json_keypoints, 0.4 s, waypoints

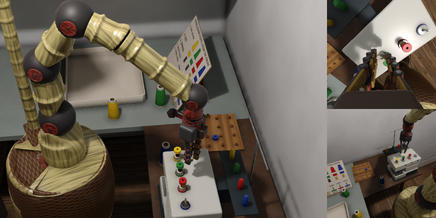R 396 -293 309, 1 2 -100, -86 -51 -2, 22. Base. Camera -168 -1185 1521, 33 65 -69, 89 -46 0
{"arm": {"points": [395.5, -295.6, 428.5, 414.1, -282.6, 308.8, 378.3, -303.9, 308.2]}, "base": [0.0, 0.0, 0.000]}

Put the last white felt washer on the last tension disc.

{"arm": {"points": [324.2, -400.8, 423.0, 338.6, -386.3, 303.0, 309.0, -413.0, 302.9]}, "base": [0.1, 0.0, 0.000]}
